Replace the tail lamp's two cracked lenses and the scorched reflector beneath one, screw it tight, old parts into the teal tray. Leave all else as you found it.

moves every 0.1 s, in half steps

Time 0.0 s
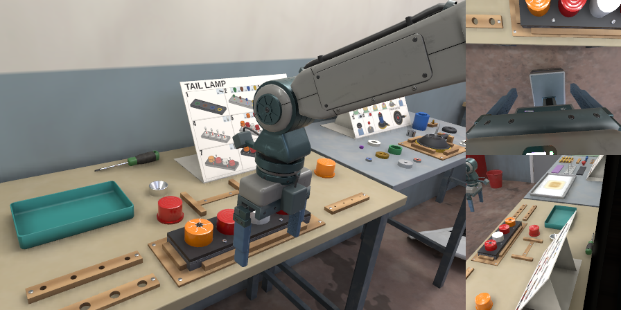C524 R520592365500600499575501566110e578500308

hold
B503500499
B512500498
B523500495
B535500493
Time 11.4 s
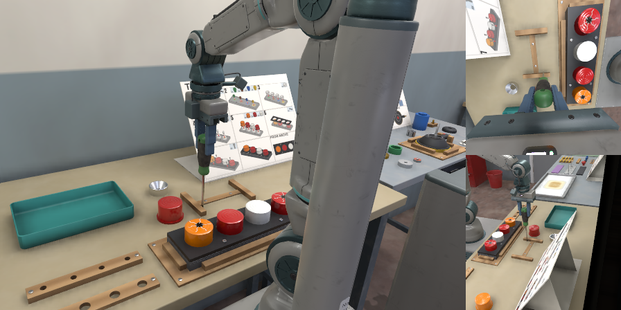C524 R488585442500600500558500418032e534500372

hold
hold
R503486501
R504464502499502503500
R507438503501516502500
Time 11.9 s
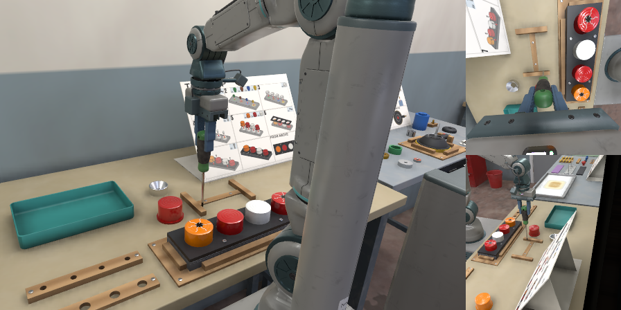C524 R488581442498600499557500418031e535500371

R507422503500528500500
R504418502499538498500
R501428502499540498500
R500456500500526500500
hold
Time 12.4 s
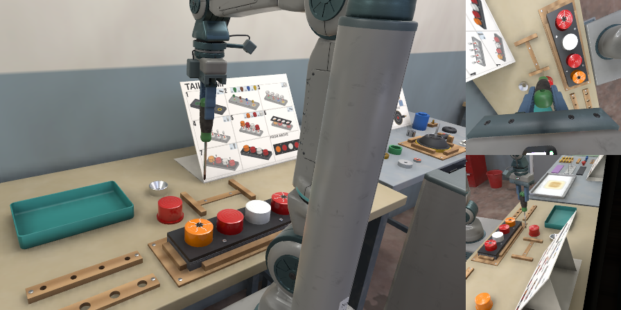C524 R489563443499600500531500405031e538500369

hold
hold
R500500500501500497500
B499500500
B491500500
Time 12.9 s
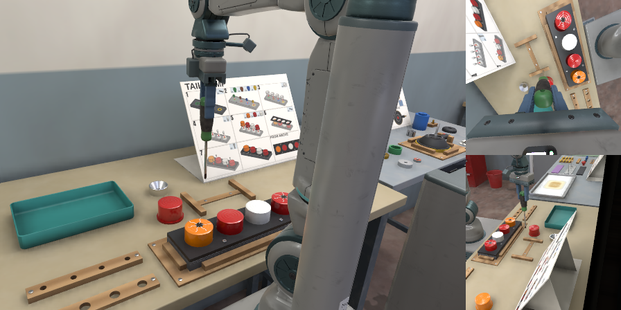C524 R489563443500600500531500405031e538500369

B476500500
B460500501
B451500501
B449500501
B454500501
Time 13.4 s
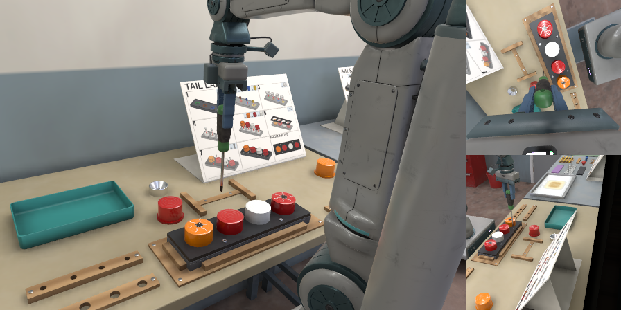C524 R501563426500600500531500405031e549500352

B465500501
B481500500
hold
hold
hold
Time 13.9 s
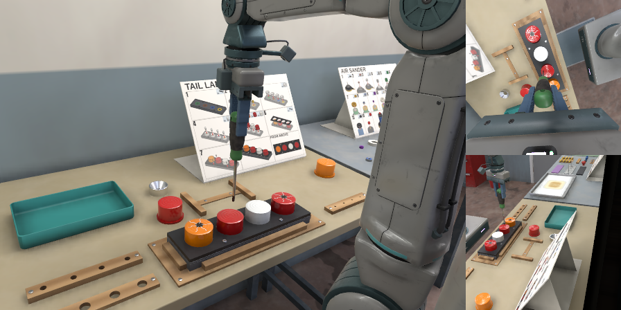C524 R506563418500600500531500405031e555500344

hold
hold
hold
R494490499500504500500
R485484495500512500500
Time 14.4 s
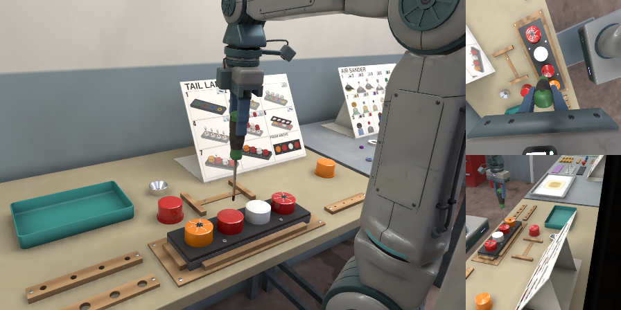C524 R506562418500600500530500405031e554500344

R464496492500528500500
R446516490500544500500
R443536489500554500500
R450546489501554502500
R468544495501546502500
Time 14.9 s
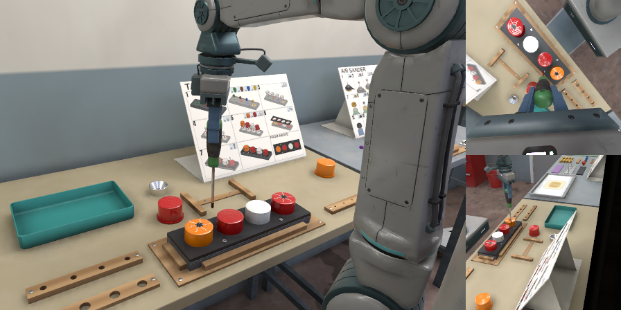C524 R493568415500600500490500400031e549500347

R482536498501534502500
R493520500500518500500
R499506498
hold
hold
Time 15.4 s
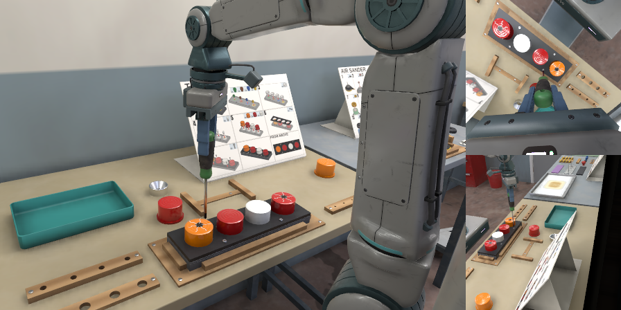C524 R491573415500600500475500403031e547500348

R503502501
R503508501
R502516499
R500518500500494500500
R500512500500460500500
